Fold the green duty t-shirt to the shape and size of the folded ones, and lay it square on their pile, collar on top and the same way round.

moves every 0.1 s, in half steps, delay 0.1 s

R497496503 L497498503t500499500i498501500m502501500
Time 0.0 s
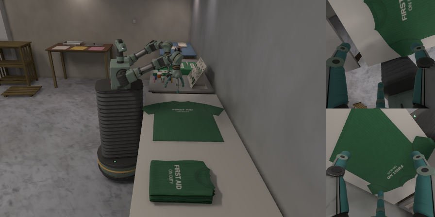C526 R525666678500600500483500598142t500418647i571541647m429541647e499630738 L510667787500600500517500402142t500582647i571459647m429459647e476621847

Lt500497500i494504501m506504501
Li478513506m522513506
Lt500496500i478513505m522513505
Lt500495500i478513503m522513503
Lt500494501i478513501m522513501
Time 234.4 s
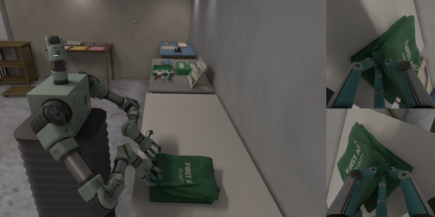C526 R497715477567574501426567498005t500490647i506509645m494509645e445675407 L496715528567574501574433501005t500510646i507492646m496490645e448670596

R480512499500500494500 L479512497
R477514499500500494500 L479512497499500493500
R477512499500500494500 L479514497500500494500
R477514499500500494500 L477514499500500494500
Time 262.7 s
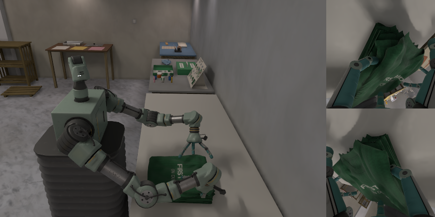C526 R551722471499587550415525455135t500394632i512507647m408553632e484684426 L550722535501587450588475459134t500606632i512493647m408447632e481682582

R496496463 L495494537
R494496463 L494494538
R492496461 L491496538
R488496462 L488496538
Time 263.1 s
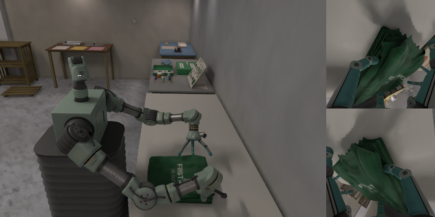C526 R551722465499587550415525455135t500394632i512507647m408553632e483684423 L550721541501587450588475459134t500606632i512493647m408447632e480682585

R485496465 L485496535
R482496471 L483496529
R480496475 L480496523
R476496482 L476496518
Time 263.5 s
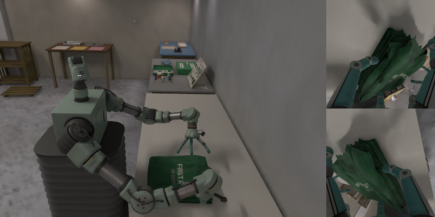C526 R549722460499587550415525455135t500394632i512507647m408553632e481685419 L547721546501587450588475459134t500606632i512493647m408447632e478683589

R473496484 L472496514
R467496487 L467496514
R462498491 L464498511
R461498492 L463496506
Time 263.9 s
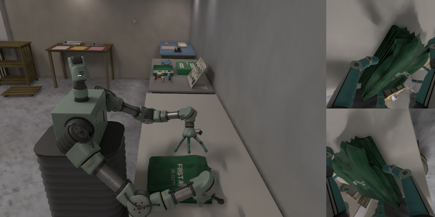C526 R545722457499587550415525455135t500394632i512507647m408553632e478687415 L543721548501587450588475459134t500606632i512493647m408447632e474684594

R463498495 L464498505
R470498497 L470498503
R477496499 L476498503
R484496501
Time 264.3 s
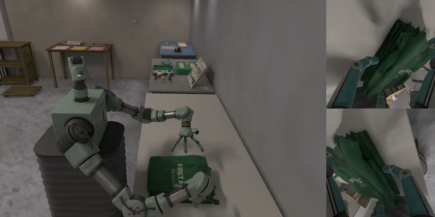C526 R540722456499587550415525455135t500394632i512507647m408553632e474689411 L538721549501587450588475459134t500606632i512493647m408447632e471686597

hold
L494496500
hold
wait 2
R494498500 L494496500
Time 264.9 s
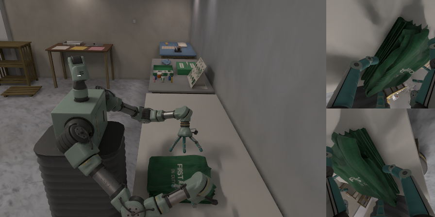C526 R539722456499587550415525454135t500394632i512507647m408553632e474690410 L537721549501587450588475459134t500606632i512493647m408447632e470686598

R489498499 L490498501
R482498500 L483498499
R477498502 L479498497e490510501
R474498504 L472498496e487514501
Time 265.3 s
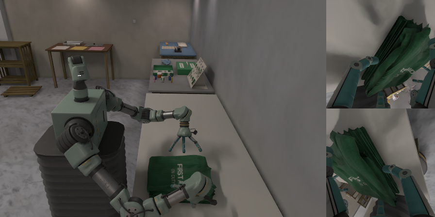C526 R537722456499587550415525455135t500394632i512507647m408553632e472690409 L535721549501587450588475459134t500606632i512493647m408447632e469687599

R471498507 L471500494e486514502
R470498508 L469500493
R468498509 L471500491
R471498510 L471500488
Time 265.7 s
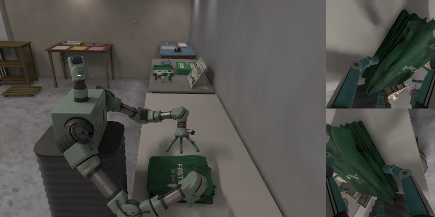C526 R533722457499587550415525455135t500394632i512507647m408553632e469692407 L531722548501587450588475459134t500606632i512493647m408447632e466689600

R474498513 L472498487
R475498514 L474500486
R476500516 L477500483
R478500520 L480500480
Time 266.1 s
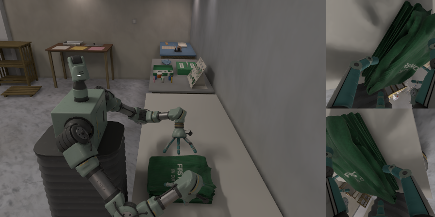C526 R529722459499587550415525455135t500394632i512507647m408553632e467693406 L527722545501587450588475459134t500606632i512493647m408447632e464691601

R480500523 L482498476
R486498526 L486498475
R490498528 L490498474
R493498528e507510523 L495498473
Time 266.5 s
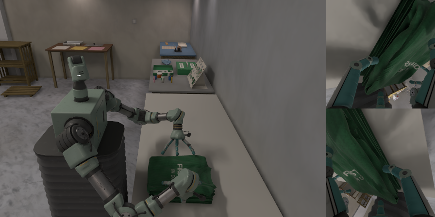C526 R527722463499587550415525455135t500394632i512507647m408553632e466695407 L525722542501587450588475459134t500606632i512493647m408447632e463692600

R496498528 L496498471
R497498530 L497496470
R498496528 L497496470
R497496527 L497496473
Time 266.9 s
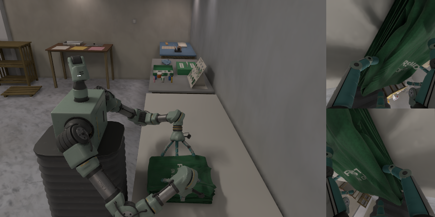C526 R526722468499587550415525455135t500394632i512507647m408553632e467696410 L525722537501587450588475459134t500606632i512493647m408447632e465692598

R497496524 L497498476
R498496518 L498498480
R498496515 L499498484
hold
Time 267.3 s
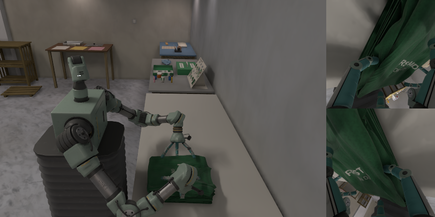C526 R526722471499587550415525455135t500394632i512507647m408553632e468696412 L525722533501587450588475459134t500606632i512493647m408447632e466693596

hold
hold
R499498501 L497496500
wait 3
R498498494 L497498505
R498498489 L498498513
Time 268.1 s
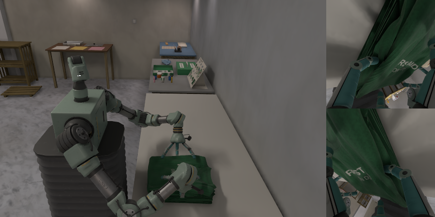C526 R526722472499587550415525455135t500394632i512507647m408553632e468696412 L525722533501587450588475459134t500606632i512493647m408447632e466693596

R498496480 L497496521
R497496473 L497496527
R498494464 L497496535
R497492457 L498494542
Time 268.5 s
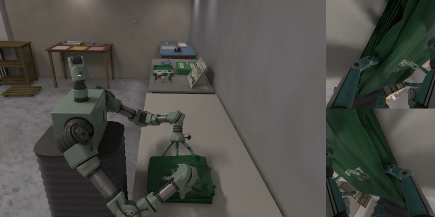C526 R526722469499587550415525454135t500394632i512507647m408553632e467696409 L525722536501587450588475459134t500606632i512493647m408447632e465692598

R498490453 L499490547e490494519
R497486452 L499488547
R498482456 L499482544
R499476463 L498478537
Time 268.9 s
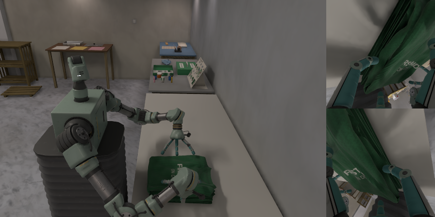C526 R526721461499587550415525455135t500394632i512507647m408553632e466693404 L525721543501586450588475459134t500606632i512493647m408447632e463691602

R499470472 L497470527
R498464480 L496464520
R497460487e512480489 L498460513
R496460493 L497458508
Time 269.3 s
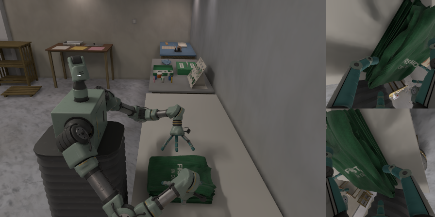C526 R527717457499587550415525455135t500394632i512507647m408553632e467690401 L525717548501587450588475459134t500606632i512493647m408447632e463687606

R497464497 L497464505
R499470499 L497470503
R499480499 L499480501
hold
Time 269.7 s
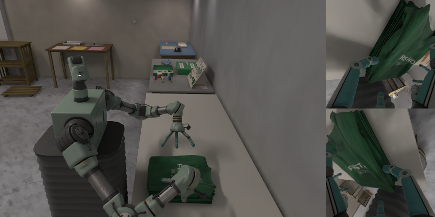C526 R527712456499587550415525455135t500394632i512507647m408553632e468687399 L525711549501587450588475459134t500606632i512493647m408447632e464684607

hold
hold
hold
R496494501497504500500t500526513i540523503m529483515 L496494498503496500500t500476513i539477503m530517514
R493490501494506500500t500525515i558534500m522487515 L493490498506492500500t500474515i558467500m522513514
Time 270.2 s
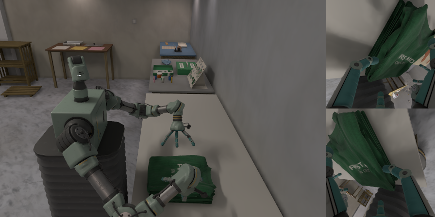C526 R527711456499587550414525455135t500394632i513507647m408553632e468687399 L525711549501587450588475459134t500605632i512493647m409447633e465684608

R490484501490512501500i553531498m516490511 L490486498511488501500t500481512i553469498m516509510
R487480501487516501500t500506504 L486480499514484501500
R484474501482522500500 L485474498518480500500t500499501
R483470502477524502500 L483468499523476501500
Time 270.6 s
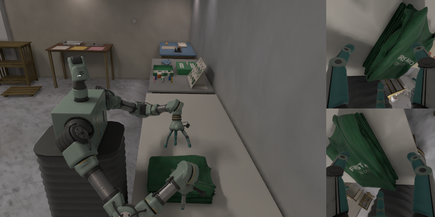C526 R525709456502589545412522459142t500418647i569540648m428541646e469684397 L523709549504589455590478463142t500583646i569460648m429459646e465681609

R483464502474526501500 L483464499525474501500
R483460502474528501500 L482462498525472501500
R484458503474528501500 L483458496525472501500
R483456505474528501500 L483456496525472501500
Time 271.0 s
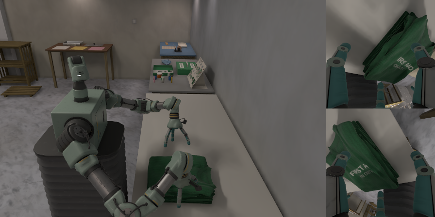C526 R523704456507595531406517470142t500418647i571541647m429541646e472676394 L521704549509595469595483474142t500582646i570459647m429459646e469673612

R483454505476528497500 L485454495524472497500
R484452509478528493500 L484452491522472491500
R483448517480528486500 L484450485521472487500
R483446523481528485500 L484446476519472486500
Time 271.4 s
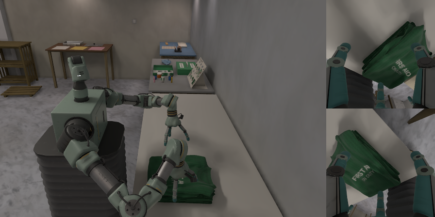C526 R521697457513598517403516482142t500418647i571541647m429541646e478665393 L519697548514598483598484487142t500582646i571459647m429459646e474663612

R484448527483526483500 L486448472519476486500
R489452526485522486500 L488452471516478485500
R492462524488518489500 L490460477513482488500
R493470519491512492500 L491468481509486492500
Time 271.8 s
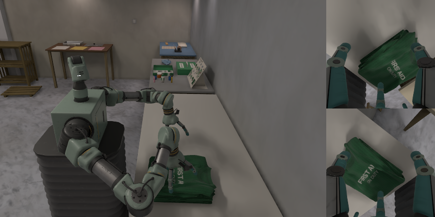C526 R520689460523597505403524494142t500418647i571541647m429541646e483655396 L518689544523597496597476498142t500582646i571459647m429459646e480652608

R494480511493508495500 Le515480484
hold
hold
R497496503
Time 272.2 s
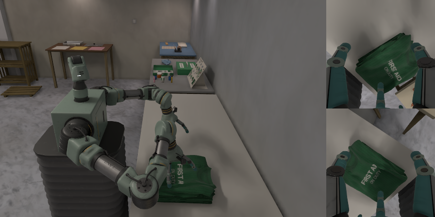C526 R519686462526597500403526498142t500418647i571541647m429541646e485651397 L517686543526597500597474502142t500582646i571459647m429459646e482649607

Re501512504
hold
hold
hold
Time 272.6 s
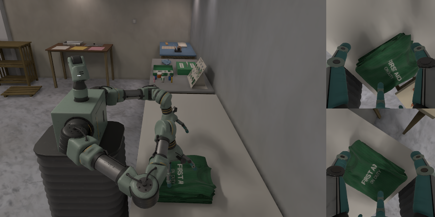C526 R519686462526597501403526498142t500418647i571541647m429541646e486651398 L517686542526597500597474502142t500582646i571459647m429459646e482649607

hold
Lt500514493i496503500m488493493
Lt500524485i481512506m480488487
Li478513506m481489487
Li478513504
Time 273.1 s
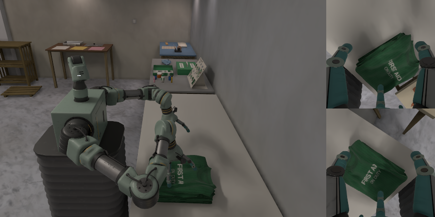C526 R519686462526597501403526498142t500418647i571541647m429541646e486651398 L517686542526597500597474502142t500599637i561465650m416451638e482649607

Li477513501
Li478513499
Li478513497
Li479512495
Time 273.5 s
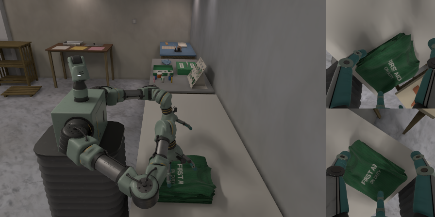C526 R519686462526597501403526498142t500418647i571541647m429541646e486651398 L517686542526597500597474502142t500606631i534481652m408447633e482649607

Li481510495
hold
hold
hold
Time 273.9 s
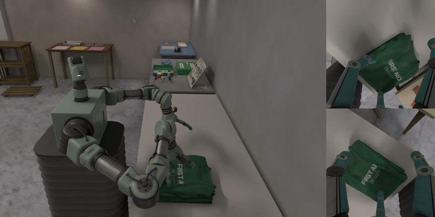C526 R519686462526597501403526498142t500418647i571541647m429541646e486651398 L517686542526597500597474502135t500606632i513492647m408447633e482649607

hold
hold
Rt500485492i497498500m487508493
Rt500476485i483490505m480512487
Ri478487506m482511487
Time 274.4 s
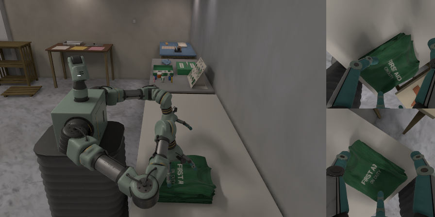C526 R519686462526597501403526498142t500410643i569540647m422545643e486651398 L517686542526597500597474502134t500606631i512493647m408447633e482649607

Ri478487505
Ri478487502
Ri478487500m498501498
Ri478487498
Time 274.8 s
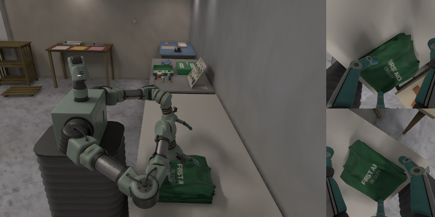C526 R519686462526597501403526498142t500394632i542524653m408553633e486651398 L517686542526597500597474502134t500606631i512493647m408447633e482649607

Ri478488495
Ri480489494
hold
hold
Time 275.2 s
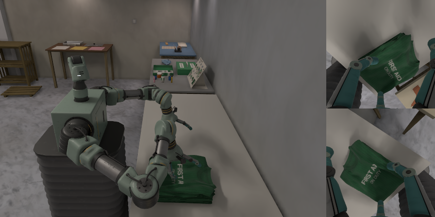C526 R519686462526597501403526498139t500394632i517510648m408553632e486651398 L517686542526597500597474502134t500606631i512493647m408447633e482649607

R500498497503496500500i497498499 L500498503497504500500
R503502492506492500500 L504500507496508501500
R508506485510486502500 L509506516491512502500
R511510479514482504500 L513510521487518503500
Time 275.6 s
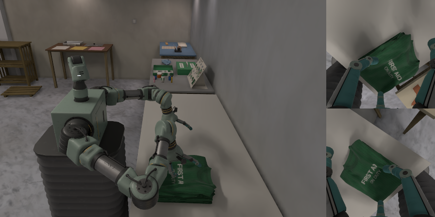C526 R520687461526597503403526496135t500394632i512507646m408553632e484654396 L518686543525597498597475500134t500606631i512493647m408447633e481651608

R516516475518478505500 L514516525481524503500
R519522473521474505500 L518522527478528506500
R520526474524470506500 L520526525477530504500
R520530477524468506500 L521530524476530506500e463576506
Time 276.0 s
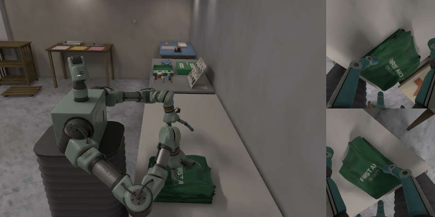C526 R522690458521596516404523486135t500394632i512507646m408553632e478664393 L520689546522597485597477490134t500606631i512493647m408447632e475660612

R520534480524468506500 L520534520474530504500
R518538484524468506500 L517538517476532506500
R518542487525468504500e478566520 L516542512476532506500
R516544491525468504500e483562526 L516544509476532506500
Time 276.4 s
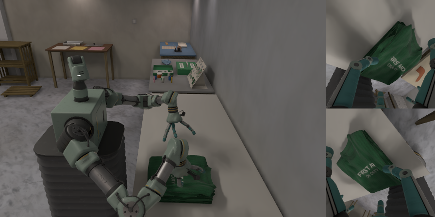C526 R526695456513594531407522472135t500394632i512507646m408553632e473674393 L524695549515594469595478477134t500606631i512493647m408447632e470671612

R516546494525468504500e487556530 L515546508474532504500
R514546495524470506500e494546532 L515546505476530503500
R514548498520474504500 L514548504481526503500
R514550501514480504500 L513550499486520502500
